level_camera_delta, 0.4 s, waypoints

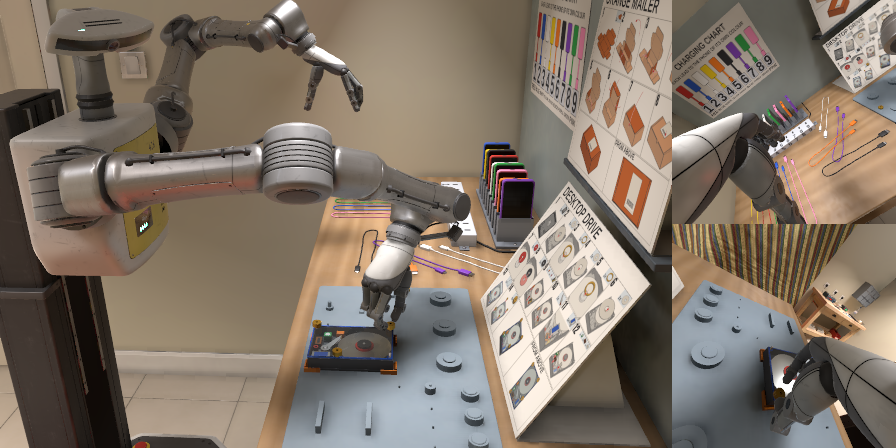R 82 611 1003, -3 100 -3, -59 -4 -81, 11, tips 16 31 123, 18 71 124, 7 47 80, -11 44 71. L -18 326 1559, 0 100 0, -100 0 9, 104, tips 9 10 133, 25 -112 135, 6 -113 135, -11 -113 131. Base. Camera 662, -1 38 92, 100 2 0

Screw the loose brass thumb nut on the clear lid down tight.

R502498498500393500500t500500500i500500499m500500500r500500500 L500500499500500500500 B500500500
